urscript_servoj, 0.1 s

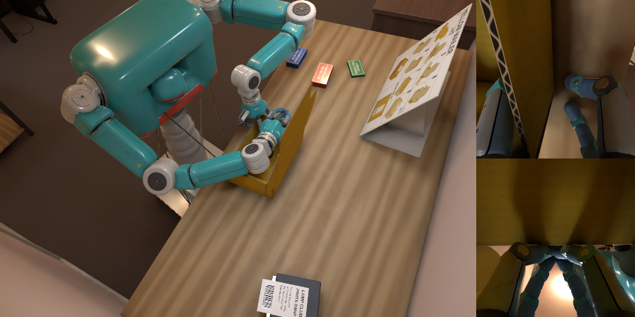R joints 59 8 -38 67 111 -60 -114, 466 147 103, -25 95 -18, -71 -5 70, 6, tips 0 -9 123, 6 0 122, 0 10 124, -9 0 123. L joints 81 43 -75 121 -105 89 -28, 383 111 19, 14 3 -99, -53 -84 -10, 32, tips 0 22 123, 23 0 123, 0 -23 123, -23 0 123. Torso joints 326. Base. Camera 890 -416 939, -43 34 -83, 75 66 -12
servoj([1.0377, 0.1460, -0.6627, 1.1671, 1.9435, -1.0501, -1.9823]) # right
rq_move(244) # right
set_thumb([0.000, -0.009, 0.123]) # right
set_index([0.006, 0.000, 0.122]) # right
set_middle([0.000, 0.010, 0.124]) # right
set_ring([-0.009, 0.000, 0.123]) # right
servoj([1.4217, 0.7540, -1.3170, 2.1113, -1.8252, 1.5447, -0.4887]) # left
rq_move(190) # left
set_thumb([0.000, 0.022, 0.123]) # left
set_index([0.023, 0.000, 0.123]) # left
set_middle([0.000, -0.023, 0.123]) # left
set_ring([-0.023, 0.000, 0.123]) # left
set_torso([0.326])
set_base([0.000, 0.000, 0.0000])

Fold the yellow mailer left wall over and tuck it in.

servoj([1.0165, 0.1275, -0.6674, 1.1190, 1.9340, -1.0556, -2.0411]) # right
rq_move(242) # right
set_thumb([0.000, -0.011, 0.124]) # right
set_index([0.045, 0.000, 0.129]) # right
set_middle([0.000, 0.009, 0.123]) # right
servoj([1.4212, 0.7579, -1.3152, 2.1048, -1.8216, 1.5420, -0.4989]) # left
rq_move(229) # left
set_thumb([0.000, 0.009, 0.123]) # left
set_index([0.011, 0.000, 0.123]) # left
set_middle([0.000, -0.011, 0.123]) # left
set_ring([-0.011, 0.000, 0.123]) # left
set_torso([0.324])
set_base([0.000, 0.000, -0.0002])
